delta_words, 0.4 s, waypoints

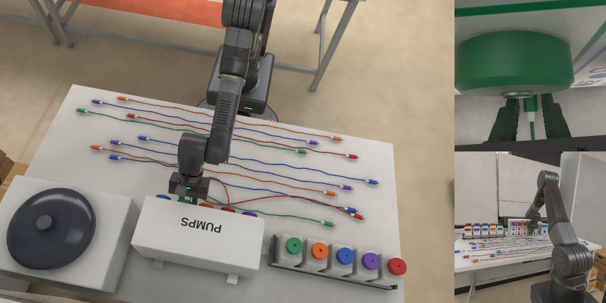R -67 932 283, -8 86 -50, -99 0 16, 24. Base. Camera 972, 5 89 46, 100 -6 0

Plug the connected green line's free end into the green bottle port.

R right 15 up 61 away 36 ccw 10 B500500500
